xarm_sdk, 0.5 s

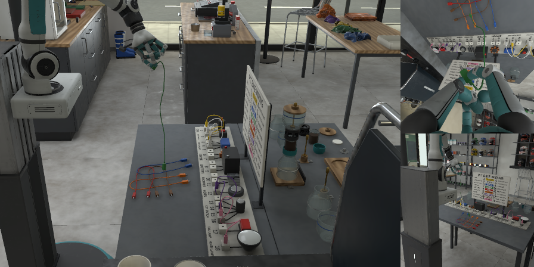R 487 126 484, 42 -34 -84, 84 50 21, 38, tips 0 28 99, 12 -3 142, 16 21 108, -16 21 108, -12 -2 142. Base. Camera 561 -1636 1022, 6 90 -44, 100 -6 2
arm.set_servo_cartesian([486.8, 126.3, 483.8, 165.7, 29.5, 113.4])
arm.set_gripper_position(207)
arm.move_thumb(0.0, 28.2, 99.5)
arm.move_index(12.2, -2.6, 141.8)
arm.move_middle(15.7, 21.5, 108.3)
arm.move_ring(-16.2, 21.4, 108.4)
arm.move_little(-11.7, -2.0, 142.3)
base.move(0.0, 0.0, 0.0)

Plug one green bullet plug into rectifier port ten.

arm.set_servo_cartesian([522.1, 125.3, 360.0, 165.7, 17.5, 118.3])
arm.set_gripper_position(206)
arm.move_thumb(0.0, 28.1, 99.6)
arm.move_index(0.5, -1.7, 134.7)
arm.move_middle(15.7, 21.7, 108.7)
arm.move_ring(-16.3, 21.9, 108.9)
arm.move_little(-0.3, -0.8, 135.1)
